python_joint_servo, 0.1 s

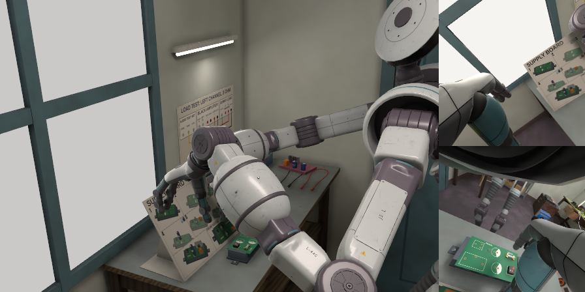R joints 89 6 -81 69 101 -101 -109, 625 132 117, 2 -1 -100, -99 12 -2, 63, tips 22 1 153, 22 115 156, 9 54 93. L joints 21 60 23 123 61 -89 18, 560 507 342, 0 0 -100, -100 0 0, 119, tips 21 14 152, 30 -130 154, 6 -130 154. Torso joints 495. Base. Camera -128 1399 905, 51 -80 -32, -85 -53 -3
right.servo_j([1.546, 0.110, -1.422, 1.201, 1.758, -1.761, -1.908])
right.gripper.move(0.063)
right.move_thumb(0.022, 0.001, 0.153)
right.move_index(0.022, 0.115, 0.156)
right.move_middle(0.009, 0.054, 0.093)
left.servo_j([0.359, 1.051, 0.407, 2.148, 1.065, -1.547, 0.315])
left.gripper.move(0.119)
left.move_thumb(0.021, 0.014, 0.152)
left.move_index(0.030, -0.130, 0.154)
left.move_middle(0.006, -0.130, 0.154)
torso.move(0.495)
base.move(0.000, 0.000, 0.000)

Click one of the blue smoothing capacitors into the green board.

right.servo_j([1.514, 0.263, -1.366, 1.326, 1.781, -1.670, -1.722])
right.gripper.move(0.052)
right.move_thumb(0.022, 0.012, 0.153)
right.move_index(0.022, 0.111, 0.155)
right.move_middle(0.009, 0.054, 0.092)
